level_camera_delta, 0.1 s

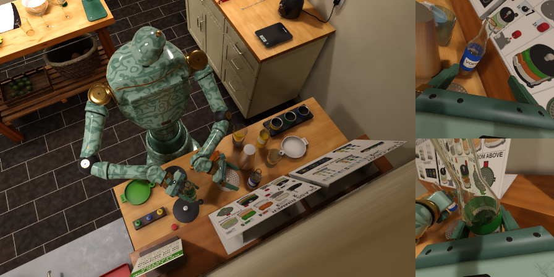R -71 1236 318, 86 35 -38, -41 0 -91, 57. L 137 1285 408, 86 45 -23, -10 -31 -95, 110. Base. Camera 1444, 0 90 44, 100 0 0

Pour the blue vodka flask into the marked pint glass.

R500499501500500500490 L517515513518501489500 B500500500
